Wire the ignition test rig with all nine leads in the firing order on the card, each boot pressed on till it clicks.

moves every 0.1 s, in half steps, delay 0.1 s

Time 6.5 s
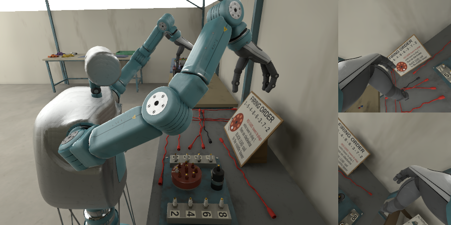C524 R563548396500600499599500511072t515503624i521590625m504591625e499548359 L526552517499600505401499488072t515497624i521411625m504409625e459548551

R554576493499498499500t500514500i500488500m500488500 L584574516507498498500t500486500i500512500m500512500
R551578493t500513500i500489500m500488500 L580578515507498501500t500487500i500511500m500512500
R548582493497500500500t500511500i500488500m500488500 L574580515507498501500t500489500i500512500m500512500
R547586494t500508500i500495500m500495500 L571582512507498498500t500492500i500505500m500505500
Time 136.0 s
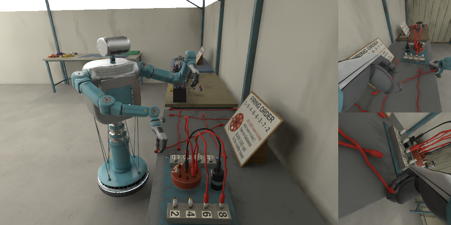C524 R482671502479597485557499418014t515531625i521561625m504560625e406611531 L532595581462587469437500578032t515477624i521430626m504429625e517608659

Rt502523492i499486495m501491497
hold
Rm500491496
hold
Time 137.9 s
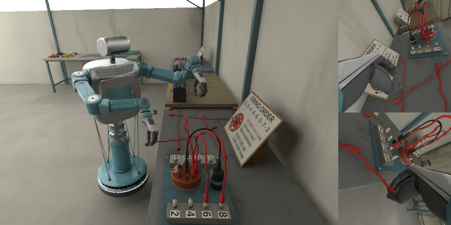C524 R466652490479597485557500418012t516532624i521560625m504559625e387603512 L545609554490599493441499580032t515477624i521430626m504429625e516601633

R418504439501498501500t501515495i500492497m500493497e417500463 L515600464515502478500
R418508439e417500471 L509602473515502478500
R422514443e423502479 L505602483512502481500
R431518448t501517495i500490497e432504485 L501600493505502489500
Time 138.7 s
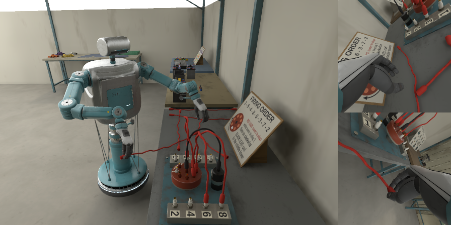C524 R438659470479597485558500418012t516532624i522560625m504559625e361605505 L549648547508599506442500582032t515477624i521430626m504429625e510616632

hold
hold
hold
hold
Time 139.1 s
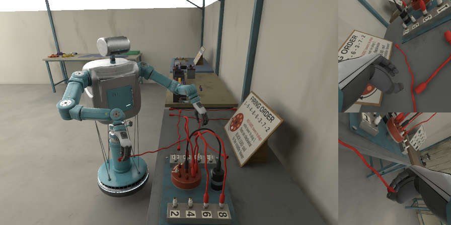C524 R437659469479597485558500418012t515532624i522560625m504559625e361605505 L549650547508599506442500582032t515477624i521430626m504429625e510616632

L492512503501498499500
L480526506501496499500
L468544511500494500500
L464556512500492500500
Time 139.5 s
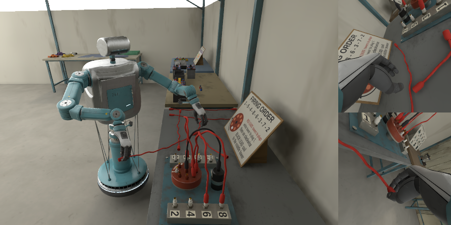C524 R437659469479597485558500418012t515532624i522560625m504559625e361605505 L546653548509599506441500581032t515477624i521430626m504429625e509620634

L469560509500494500500
L480558506500496500500
L492552503
L499546501
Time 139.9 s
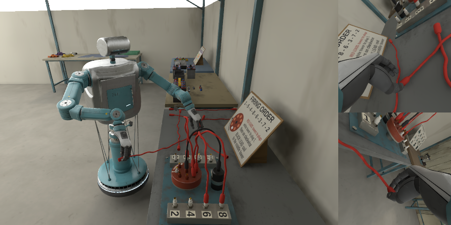C524 R437659469479597485558500418012t515532624i522560625m504559625e361605505 L541665550509599506438500578032t515477624i521430626m504429625e506626637

L500532500
L500518500
L499508499
Li500499499
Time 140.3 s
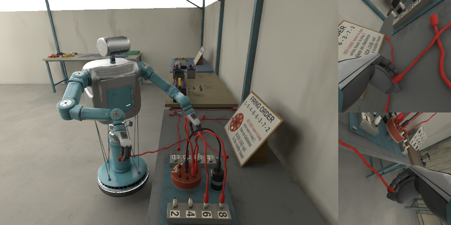C524 R437659469479597485558500418012t515532624i522560625m504559625e361605505 L541671550509599506438501578032t515477624i521431626m504429625e505627637

hold
Li500498500
Lt500498500i500501500m500503500
Lt500496500i500503500m500505500
Lm500505500
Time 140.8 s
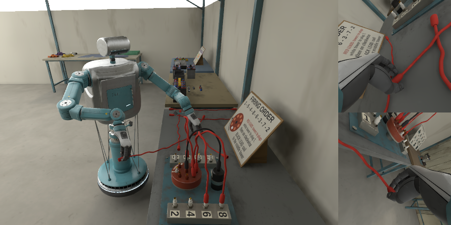C524 R437659469479597485558500418012t515532624i522560625m504559625e361605505 L541671550509599506437501578030t515476624i521431625m504431625e505627637

Lt500496500i500503500m500505500
Lt500496500i500504500m500505500
Lm500505500
Rt501515495i499492497m501492496 L499504501t500496500i501504500m500505500
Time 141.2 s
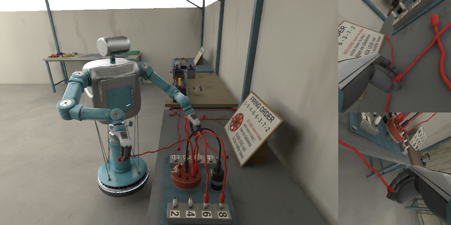C524 R437659469479597485558500418012t515532624i522560625m504559625e361605505 L541671549509599506437501578022t515471624i521432625m504438625e505627637

Li501505500m500505500
Lt500501500i500505500m499500500
Li500506500
Li500507500
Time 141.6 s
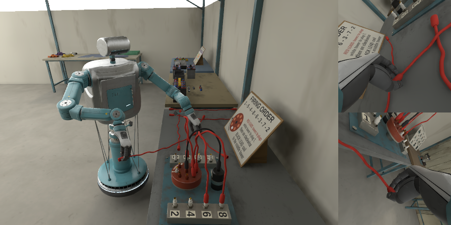C524 R437659469479597485558500418012t516532624i521560625m504559625e361605505 L541671549509599506437501578019t515471624i521435626m504440626e505627637

Li500508499
Li500509499
Li500508499
Lt501496499i500504498m501502499
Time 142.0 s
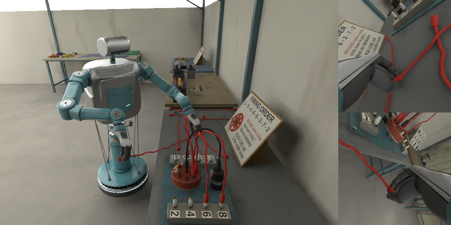C524 R437659469479597485558500418012t516532624i521560625m504559625e361605505 L541671549509599506437501578017t515472624i521441626m504439626e505627637

Lt501488497i499508496m501505498
Lt502480494i499512495m501507497
Lt502479493i499514495
L499504501501500501500
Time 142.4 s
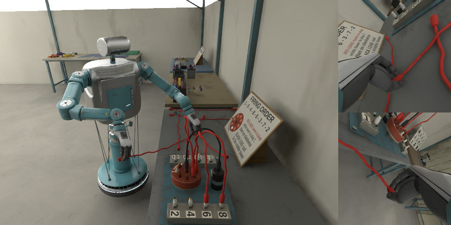C524 R437659469479597485558500418012t516532624i521560625m504559625e361605505 L541671549509599506437501578013t515470624i521442625m505441625e505627637

Lm500506498
hold
Lt502481494m500507497
hold
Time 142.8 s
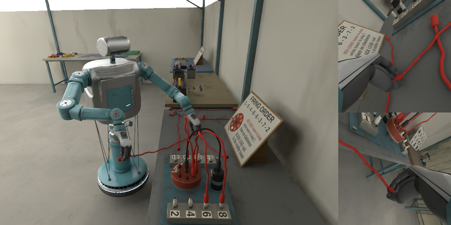C524 R437659469479597485558500418012t516532624i521560625m504559625e361605505 L541671549509599506437501578013t515469624i521442625m504441625e505627637

hold
Ri499493498
hold
R500498500 L499500501
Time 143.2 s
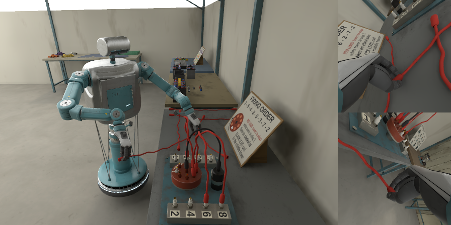C524 R437659469479597485558500418012t516532624i521560625m504559625e361605505 L541671549509599506437501578013t515469624i521442625m504441625e505627637

R500480500501500499500 L499484501500500503500
R501460501503498494500 L499462501499500504500
R503440503508498488500 L499436499492500512500t502486496i499510496m500504498
R503430503514496483500 L496422496485500519500e520474511
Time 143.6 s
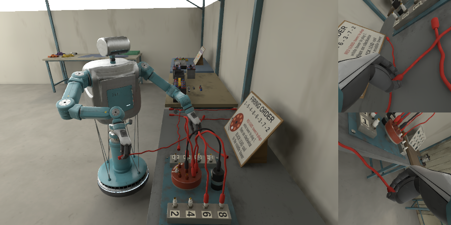C524 R438654469481597486559500419012t516532624i521560625m504559625e359602504 L540666550506600505437500578013t515470624i522442625m504441625e507625637

R507416504518496475500 L494408494481500523500
R509410505522496471500 L491402497480500527500
R511406505523494470500e476468494 L490396499477500530500
R513408507525494471500 L487398499477500530500
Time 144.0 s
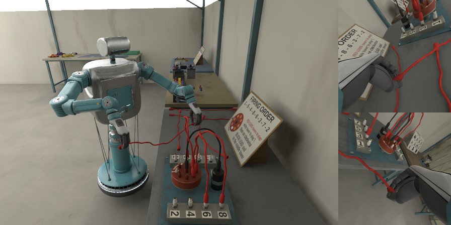C524 R440636471500600500561500421012t516532624i521560625m504558625e353597502 L538646548489599491437500578013t515470624i521442625m504441625e511619639

R516410507525494471500 L487402499477500530500
R516416509525494471500 L486406500477500530500
R520416511525494471500 L486408500475500529500
R522418512523494472500 L484412502475500529500
